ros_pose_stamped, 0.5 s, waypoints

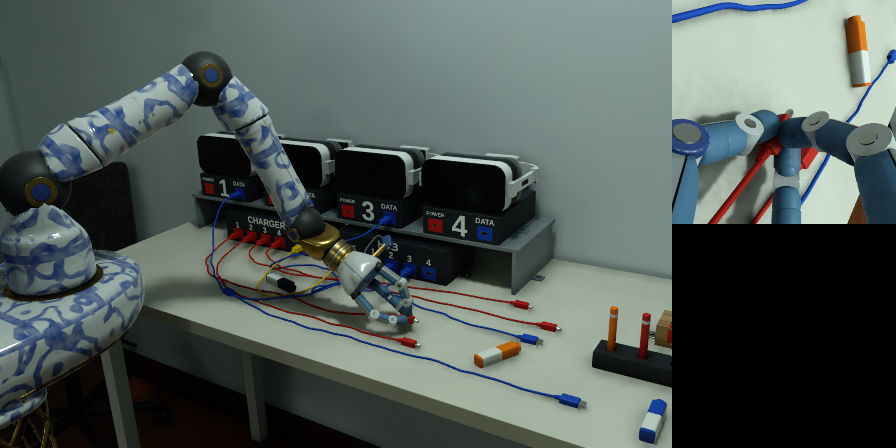R 461 -449 33, 9 -81 -58, -82 -39 41, 3, tips 0 -12 144, 3 2 140, -10 8 145. Base. Camera -526 -1036 612, 76 56 -33, 58 -81 -6
pose: {position: {x: 0.4612, y: -0.4494, z: 0.0332}, orientation: {x: 0.795, y: -0.397, z: 0.249, w: 0.385}}
gripper: {position: 0.0033}
thumb: {thumb_x: 0.0000, thumb_y: -0.0119, thumb_z: 0.1442}
index: {index_x: 0.0035, index_y: 0.0021, index_z: 0.1402}
middle: {middle_x: -0.0100, middle_y: 0.0083, middle_z: 0.1452}
base: {forward: 0.0000, left: 0.0000, turn_left: 0.000}

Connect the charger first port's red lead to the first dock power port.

pose: {position: {x: 0.4318, y: -0.3677, z: 0.0898}, orientation: {x: 0.795, y: -0.398, z: 0.248, w: 0.385}}
gripper: {position: 0.0000}
thumb: {thumb_x: 0.0000, thumb_y: -0.0014, thumb_z: 0.1391}
index: {index_x: -0.0010, index_y: -0.0005, index_z: 0.1375}
middle: {middle_x: 0.0016, middle_y: -0.0069, middle_z: 0.1357}
